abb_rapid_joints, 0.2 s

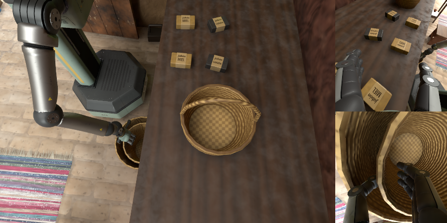R joints -8 54 -46 75 -22 -22 86, 248 -451 219, 10 -2 -99, 97 -22 10, 32, tips 0 -27 145, 23 22 150, 0 22 150, -23 22 150. L joints 117 61 -105 120 -37 18 -172, 543 90 895, 30 -73 -61, -92 -40 2, 126, tips 0 76 145, 23 -74 147, 0 -74 147, -23 -74 147. Torso joints 471. Camera 569 -704 1446, -7 36 -93, 99 12 -3
T_ROB_R: MoveAbsJ [-8.4,53.9,-46.4,75.0,-22.3,-22.1,85.5], vmax, fine, tool0;
T_ROB_R: g_MoveTo 32.0;
T_ROB_R: Set_thumb [0.0,-27.3,144.7];
T_ROB_R: Set_index [23.0,21.8,150.0];
T_ROB_R: Set_middle [0.0,22.4,150.4];
T_ROB_R: Set_ring [-23.0,22.3,150.3];
T_ROB_L: MoveAbsJ [117.2,61.2,-105.3,119.6,-36.6,17.8,-172.4], vmax, fine, tool0;
T_ROB_L: g_MoveTo 126.1;
T_ROB_L: Set_thumb [0.0,75.8,144.9];
T_ROB_L: Set_index [23.0,-74.1,146.5];
T_ROB_L: Set_middle [0.0,-74.1,146.5];
T_ROB_L: Set_ring [-23.0,-74.1,146.5];
Set_torso [470.7];

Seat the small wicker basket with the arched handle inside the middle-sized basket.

T_ROB_R: MoveAbsJ [-8.4,53.8,-46.5,74.9,-22.3,-22.1,85.5], vmax, fine, tool0;
T_ROB_R: g_MoveTo 34.5;
T_ROB_R: Set_thumb [0.0,-26.3,144.7];
T_ROB_R: Set_index [23.0,24.8,148.0];
T_ROB_R: Set_middle [0.0,26.4,148.4];
T_ROB_R: Set_ring [-23.0,25.3,148.3];
